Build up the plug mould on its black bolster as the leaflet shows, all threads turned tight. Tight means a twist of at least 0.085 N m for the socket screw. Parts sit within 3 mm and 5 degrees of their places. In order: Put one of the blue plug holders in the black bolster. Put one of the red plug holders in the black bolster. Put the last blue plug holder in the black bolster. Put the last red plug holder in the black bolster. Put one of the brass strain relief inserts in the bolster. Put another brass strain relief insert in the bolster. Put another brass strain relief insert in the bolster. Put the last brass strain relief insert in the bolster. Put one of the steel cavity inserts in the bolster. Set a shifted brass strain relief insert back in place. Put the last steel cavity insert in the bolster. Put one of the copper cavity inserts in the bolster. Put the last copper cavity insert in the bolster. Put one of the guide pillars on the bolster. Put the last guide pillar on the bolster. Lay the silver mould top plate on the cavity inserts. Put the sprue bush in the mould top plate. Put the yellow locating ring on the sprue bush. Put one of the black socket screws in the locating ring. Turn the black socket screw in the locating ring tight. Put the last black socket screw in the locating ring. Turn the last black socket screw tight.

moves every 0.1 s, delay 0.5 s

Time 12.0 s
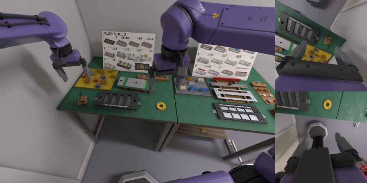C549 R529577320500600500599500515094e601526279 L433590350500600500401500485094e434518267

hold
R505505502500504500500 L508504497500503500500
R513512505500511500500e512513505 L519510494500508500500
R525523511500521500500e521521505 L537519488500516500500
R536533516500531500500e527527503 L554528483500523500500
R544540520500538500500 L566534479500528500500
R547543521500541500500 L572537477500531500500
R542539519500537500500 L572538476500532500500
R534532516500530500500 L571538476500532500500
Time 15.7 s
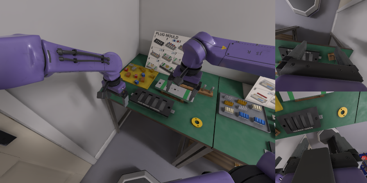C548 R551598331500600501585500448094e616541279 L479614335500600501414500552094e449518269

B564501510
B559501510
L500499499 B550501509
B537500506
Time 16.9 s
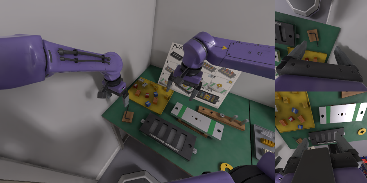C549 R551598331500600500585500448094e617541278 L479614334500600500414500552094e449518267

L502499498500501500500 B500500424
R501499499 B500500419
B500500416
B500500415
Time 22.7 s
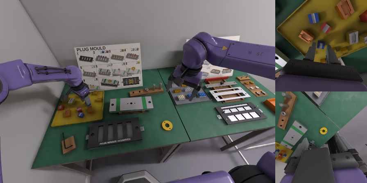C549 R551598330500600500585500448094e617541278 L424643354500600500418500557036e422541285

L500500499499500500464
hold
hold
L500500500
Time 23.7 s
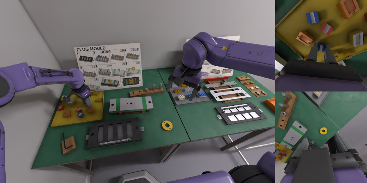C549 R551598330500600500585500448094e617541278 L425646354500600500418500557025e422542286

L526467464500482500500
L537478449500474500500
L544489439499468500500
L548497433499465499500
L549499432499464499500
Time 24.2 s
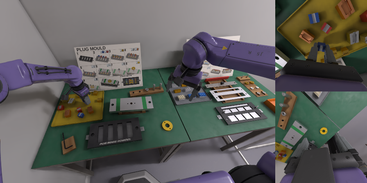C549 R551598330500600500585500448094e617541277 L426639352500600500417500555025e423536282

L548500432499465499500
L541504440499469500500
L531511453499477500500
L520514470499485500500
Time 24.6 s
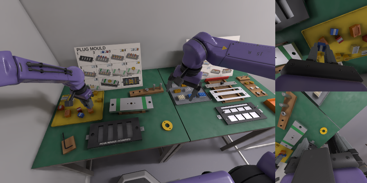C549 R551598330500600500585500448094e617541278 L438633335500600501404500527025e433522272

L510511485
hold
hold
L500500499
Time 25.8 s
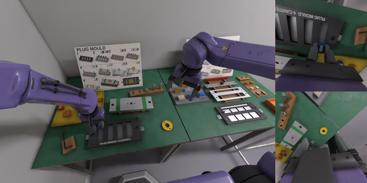C549 R551598330500600500585500448094e617541278 L455637311500600500401500486025e448514262

L500507500
L500507501
L500507501
L500507501
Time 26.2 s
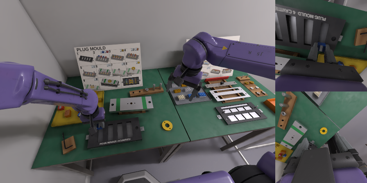C549 R551598330500600500585500448094e617541278 L455639311500600500401500485025e449515264

L500505501
hold
L500501500
L500501500
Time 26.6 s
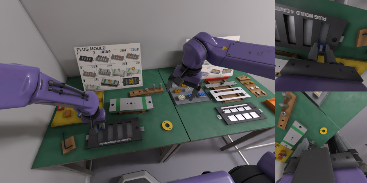C549 R551598330500600500585500448094e617541278 L455641312500600500401500485025e449517265

hold
hold
L500500500
hold
hold
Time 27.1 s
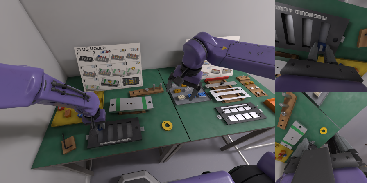C549 R551598330500600500585500448094e617541278 L455642312500600500401500485025e449517266

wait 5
L500500500500500500510
L500500500500500500508
hold
hold
L500499500
L499491500
L498480502
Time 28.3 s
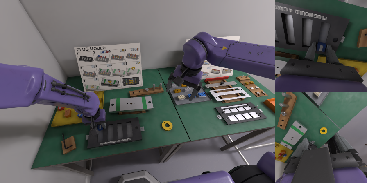C549 R551598330500600500585500448094e617541278 L455643312500600500401500485033e449517266

L485476511500496500500
L469478523500491500500
L452487535500486500500
L442494542500484500500
L438499545500483500500
L437500545500482500500
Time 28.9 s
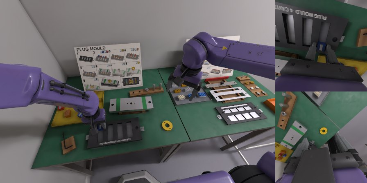C549 R551598330500600500585500448094e617541278 L455639312500600500401500485033e448515263

L439501544500482501500
L441502542500483501500
L453509534501487501500
L468517523501491501500
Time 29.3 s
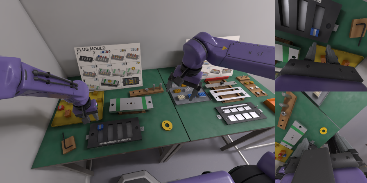C549 R551598330500600500585500448094e617541278 L441635323500600500404500471033e441518268

L484517512
L494511505
hold
hold
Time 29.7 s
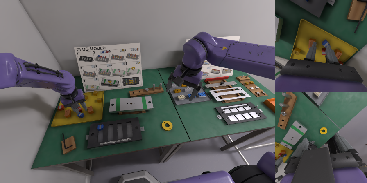C549 R551598330500600500585500448094e617541278 L421635337501600499412500453033e433526277

hold
L500507500
L500513500
L500518500
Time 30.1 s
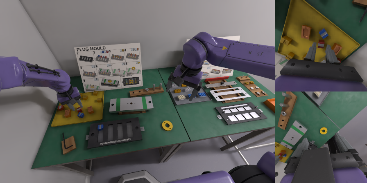C549 R551598330500600500585500448094e617541278 L416639342500600500414500448033e431530280

L500518500
L500513500
hold
hold
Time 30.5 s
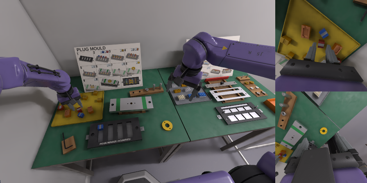C549 R551598330500600500585500448094e617541278 L415640342500600500414500448033e431531281

L500501500
hold
hold
L500500500500500500467
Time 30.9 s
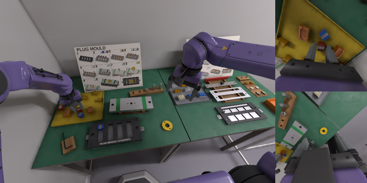C549 R551598330500600500585500448094e617541278 L416646342500600500414500448033e430533282

hold
hold
hold
hold
hold
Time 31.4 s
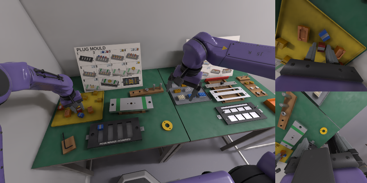C549 R551598330500600500585500448094e617541278 L416646342500600500414500448033e430534283

L500493500
L500481500
L504469498500504500500
L511462494500512500500
L521466488500522500500
L531478483500533500500
L537489480500540499500
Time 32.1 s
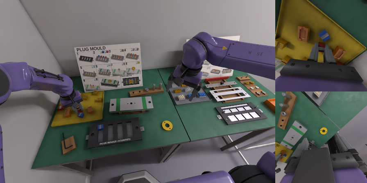C549 R551598330500600500585500448094e617541278 L416645342500600500414500448021e431533282

L541497478499544499500
L541499478499545500500
L542500478499545500500
L542499477500546500500
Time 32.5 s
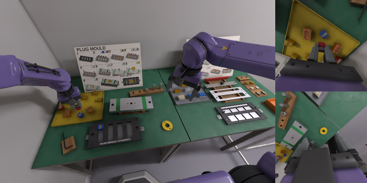C549 R551598330500600500585500448094e617541278 L419635340500600501408500461021e432525275

L542499477500546500500
L542499477500546500500
L542500478500545499500
L542500477500545499500
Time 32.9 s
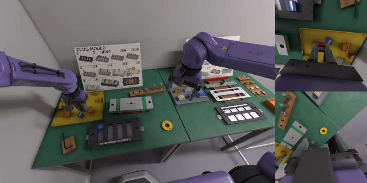C549 R551598330500600500585500448094e617541278 L432633333500600500400500508021e433521271

L542499477500545499500
L541499478500545500500
L541500478500544500500
L535505481500538500500
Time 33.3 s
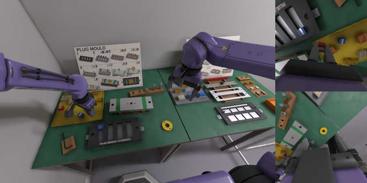C549 R551598330500600500585500448094e617541278 L445633325500600500417499556021e433518268

L527513486500528500500
L516516491500517500500
hold
hold
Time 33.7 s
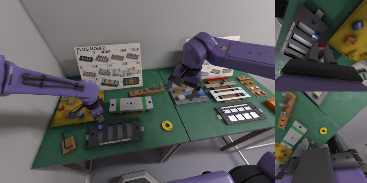C549 R551598330500600500585500448094e617541278 L458633318500600500454500589021e433517266

hold
L500500500
L500500500
hold
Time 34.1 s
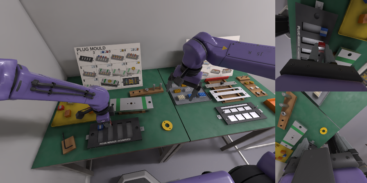C549 R551598330500600500585500448094e617541278 L467637314500600500484500599021e435519269

L500501500
L499503500
L499505500
L499506500
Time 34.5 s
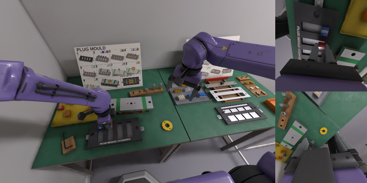C549 R551598331500600500585500448094e617541278 L467638313500600500485500599021e435519269

L500507500
L500507500
L500507501
L499507502
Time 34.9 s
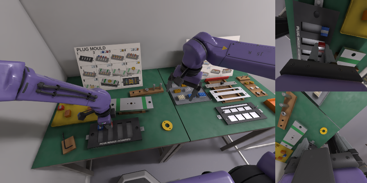C549 R551598330500600500585500448094e617541278 L467638313500600500485500599021e435519270

L499506502
L499505501
L500503501500500500500
hold
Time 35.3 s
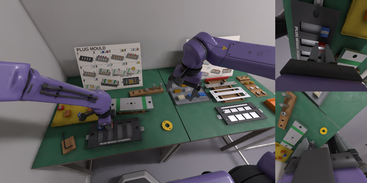C549 R551598330500600500585500448094e617541278 L467641313500600500485500599021e436520271

hold
hold
L500501500500500500515
hold
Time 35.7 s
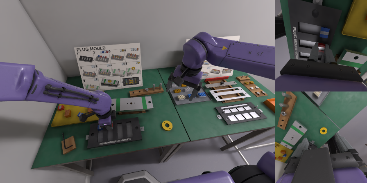C549 R551598331500600500585500448094e617541278 L467643314500600500485500599021e436522272

hold
hold
L500499500
hold
L499493501
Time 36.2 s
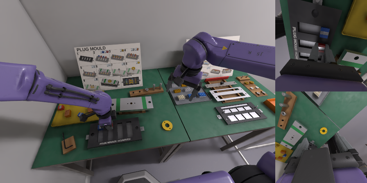C549 R551598331500600500585500448094e617541278 L467643314500600500485500599037e436522273

L497481501500499500500
L487473505500491500500
L468476512500478500500
L450485519500464500500
L437493524500456500500
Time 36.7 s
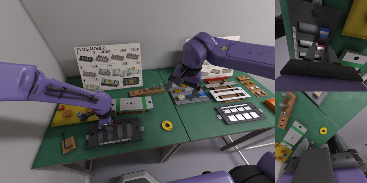C549 R551598330500600500585500448094e617541278 L467643314500600500485500599036e436522272

L432498526500452500500
L431499527500451500500
L432500526500451500500
L432501526500452500500
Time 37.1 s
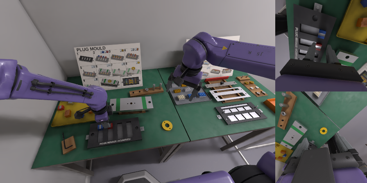C549 R551598331500600500585500448094e616541278 L459635317500600500468500595036e431518268

L440505523500458501500
L455513518500468501500
L472518511500480501500
hold
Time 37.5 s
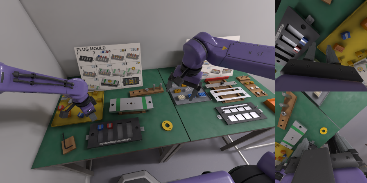C549 R551598330500600500585500448094e617541278 L438635326501600500424501564036e427520268

hold
hold
hold
hold
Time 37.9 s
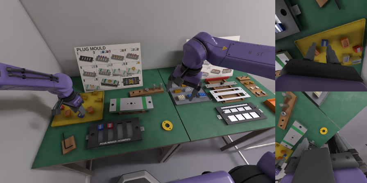C549 R551598330500600500585500448094e617541278 L422638332501600500404501529036e424524272

L500507500500499500500
L500513500
L500519500
L500519500500499500500
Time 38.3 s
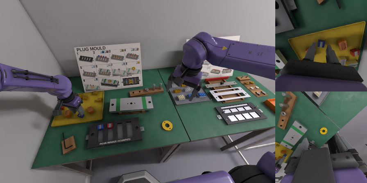C549 R551598331500600500585500448094e617541278 L421639333500600500404500526036e424525273

L500514500
L500507499500499500500
hold
hold
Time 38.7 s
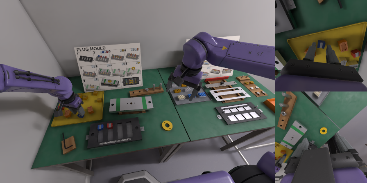C549 R551598330500600500585500448094e617541278 L421643333500600500403500525036e424527275

L500500500
hold
L500500500500500500464
hold
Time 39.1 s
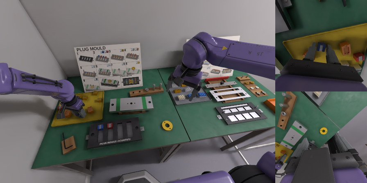C549 R551598330500600500585500448094e617541278 L421646333500600500403500525036e424529277

hold
hold
L500500500
hold
L500492500
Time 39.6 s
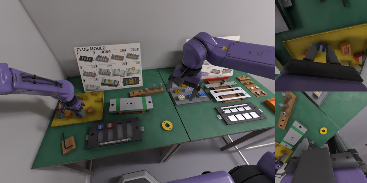C549 R551598330500600500585500448094e617541278 L421646333500600500403500524025e424529277

L500479500
L504467499500506500500
L512462496500516500500
L522468494500528500500
L529480492500538500500
L534491491500545500500
L536497490500548500500e491499494
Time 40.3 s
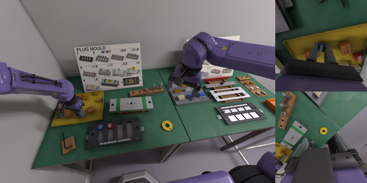C549 R551598330500600500585500448094e617541277 L421643333500600500403500524025e424526274

L537499489500549500500
L537500489500549500500
L537500489500550499500
L538500489500550499500
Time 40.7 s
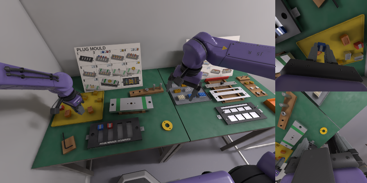C549 R551598331500600500585500448094e617541278 L427634331500600500415500552025e423521269

L538499489500549499500
L538499490500549500500
L537499490500549500500
L537500489500549500500
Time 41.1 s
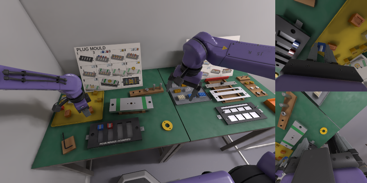C549 R551598330500600500585500448094e617541278 L439633327500600500454500589025e421522268

L537500489500549500500
L537499489500549500500
L537499489500550500500
L537499489500550499500
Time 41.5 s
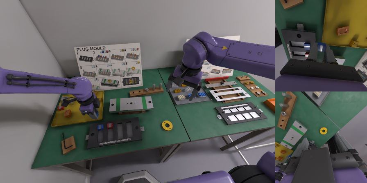C549 R551598330500600500585500448094e617541278 L452633323500600500515500599025e419523269

L537500490500549499500
L536500490500548499500
L532505491500542499500
L525513493500532500500e504516516
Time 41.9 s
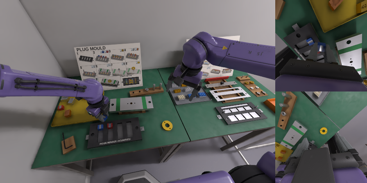C549 R551598330500600500585500448094e617541278 L463633320500600500559500581025e419526272

L516516495500520500500
L508512498500510500500
hold
hold
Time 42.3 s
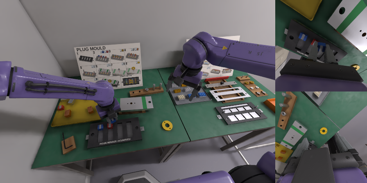C549 R551598330500600500585500448094e617541278 L474633317500600500593500538025e420530276

L500500499
hold
hold
L500501500
